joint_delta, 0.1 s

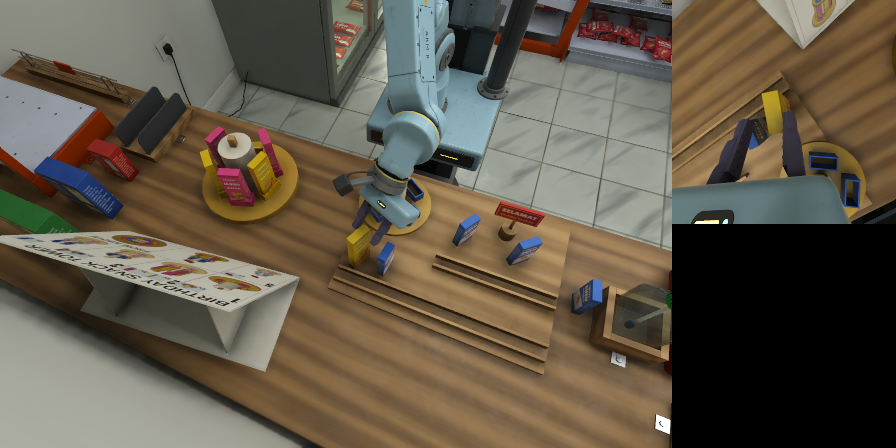R joints 14 21 32 119 113 -40 113, 575 36 979, 57 -26 -78, -42 -91 0, 36. Torso joints 457. Base. Camera 888 171 1604, -42 -25 -87, -40 91 -7

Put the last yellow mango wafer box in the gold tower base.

R491519489496471503524500
